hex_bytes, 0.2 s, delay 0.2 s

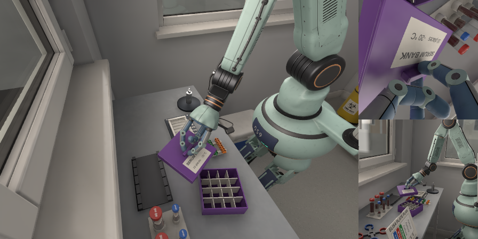R 27 459 342, -47 70 -54, -40 -71 -57, 17, tips 0 28 102, 11 2 147, -10 3 147. Base. Camera 595, 0 69 72, 100 1 0

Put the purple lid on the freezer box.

96B84B82F7EA9466B5FBC800800800800800800800800800800800800
